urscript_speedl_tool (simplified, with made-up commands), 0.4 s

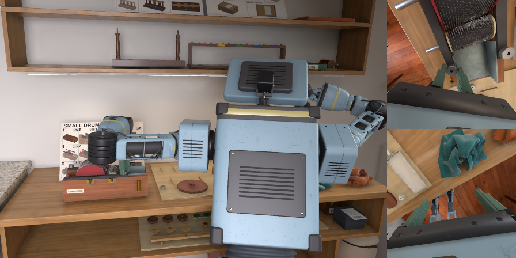R 495 375 1455, 0 100 0, 100 0 -10, 110. L -290 527 1350, 0 100 0, 35 0 94, 26. Base. Camera 654, 1 24 97, 100 -2 0

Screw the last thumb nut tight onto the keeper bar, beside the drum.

right: speedl(in_tool([0.000, 0.000, 0.000, 0.00, 0.00, 0.00]), a=5)
right: rq_move(0)
left: speedl(in_tool([-0.002, 0.001, -0.011, 0.00, 0.00, -0.04]), a=5)
left: rq_move(168)
set_base([0.000, 0.000, 0.000])
